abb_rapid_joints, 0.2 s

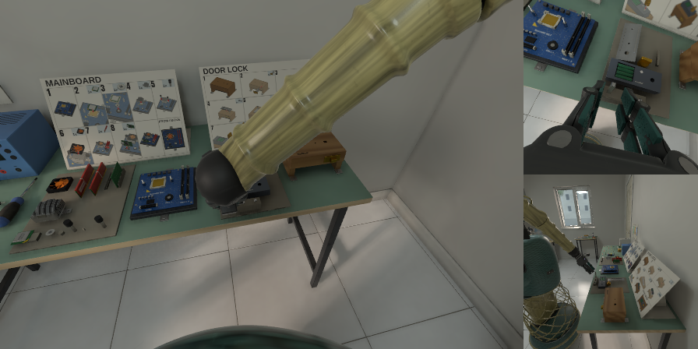R joints 141 5 60 134 74 48 113, 503 163 904, 53 21 -82, 38 -92 1, 30. Torso joints 488. Camera 132 13 1342, 73 12 -68, 16 -99 0
MoveAbsJ [140.5,4.8,60.2,133.7,74.3,47.9,112.8], vmax, fine, tool0;
g_MoveTo 30.3;
Set_torso [488.1];

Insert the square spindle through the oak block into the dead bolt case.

MoveAbsJ [138.8,3.8,59.0,132.7,71.7,47.9,114.0], vmax, fine, tool0;
